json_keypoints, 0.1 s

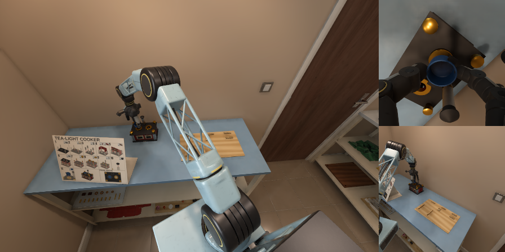R 884 155 1023, 0 0 -100, 98 19 0, 39, tips 0 -33 176, 30 94 176, 0 30 178, -30 95 176. Base. Camera 13 165 1759, 63 -33 -70, -46 -89 0
{"arm": {"points": [883.6, 154.3, 1143.3, 854.8, 148.9, 1023.2, 912.7, 160.1, 1023.3], "thumb": [0.0, -32.7, 176.0], "index": [30.3, 94.0, 175.9], "middle": [0.0, 29.6, 177.8], "ring": [-30.3, 95.2, 176.0]}, "base": [0.0, 0.0, 0.000]}

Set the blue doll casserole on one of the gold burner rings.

{"arm": {"points": [883.7, 152.3, 1141.0, 861.6, 149.5, 1021.0, 905.2, 158.3, 1021.0], "thumb": [0.0, -24.9, 174.1], "index": [30.3, 94.1, 175.8], "middle": [0.0, 18.2, 174.6], "ring": [-30.3, 94.9, 176.2]}, "base": [0.1, 0.0, 0.000]}
